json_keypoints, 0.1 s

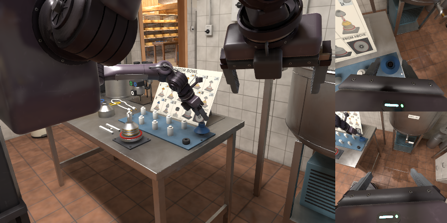R 272 -421 1154, 66 15 -73, 30 -95 8, 110. L 696 33 863, 52 -21 -83, -37 -93 0, 62. Base. Camera -118 -564 1250, 66 67 -34, 70 -71 -4
{"right": {"points": [192.1, -439.2, 1241.5, 252.3, -359.5, 1148.5, 291.4, -483.1, 1158.8]}, "left": {"points": [633.4, 57.9, 962.8, 680.6, -4.9, 863.3, 710.9, 71.3, 863.4]}, "base": [0.0, 0.0, 0.000]}

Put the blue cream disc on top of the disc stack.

{"right": {"points": [192.1, -438.9, 1241.7, 252.2, -359.4, 1148.4, 291.3, -482.9, 1159.0]}, "left": {"points": [633.6, 58.3, 959.5, 683.5, 2.0, 860.0, 708.6, 65.2, 860.1]}, "base": [0.1, 0.0, 0.000]}
